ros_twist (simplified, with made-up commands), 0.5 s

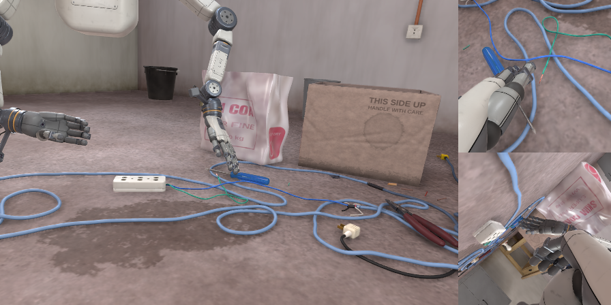R 391 -25 122, 74 67 3, -64 72 -28, 50, tips 15 14 124, 21 79 125, 4 79 125, -12 80 122, -27 82 109. L 312 327 40, 2 -42 -91, -72 -64 27, 29, tips 55 -104 75, 27 -144 97, 4 -153 102, -18 -145 97, -40 -123 85. Camera 1246 157 329, -93 25 -26, 24 97 7

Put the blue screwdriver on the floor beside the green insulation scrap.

right_twist: {linear: {x: 0.000, y: 0.000, z: 0.000}, angular: {x: 0.00, y: 0.00, z: 0.00}}
right_gripper: {position: 0.050}
right_thumb: {thumb_x: 0.000, thumb_y: 0.000, thumb_z: 0.000}
right_index: {index_x: 0.000, index_y: 0.000, index_z: 0.000}
right_middle: {middle_x: 0.000, middle_y: 0.000, middle_z: 0.000}
right_ring: {ring_x: 0.000, ring_y: 0.000, ring_z: 0.000}
right_little: {little_x: 0.000, little_y: 0.000, little_z: 0.000}
left_twist: {linear: {x: 0.032, y: 0.038, z: -0.018}, angular: {x: 0.04, y: -0.03, z: 0.03}}
left_gripper: {position: 0.030}
left_thumb: {thumb_x: 0.000, thumb_y: 0.000, thumb_z: 0.000}
left_index: {index_x: 0.000, index_y: 0.000, index_z: 0.000}
left_middle: {middle_x: 0.000, middle_y: 0.000, middle_z: 0.000}
left_ring: {ring_x: 0.002, ring_y: -0.003, ring_z: -0.003}
left_little: {little_x: 0.000, little_y: 0.000, little_z: 0.000}
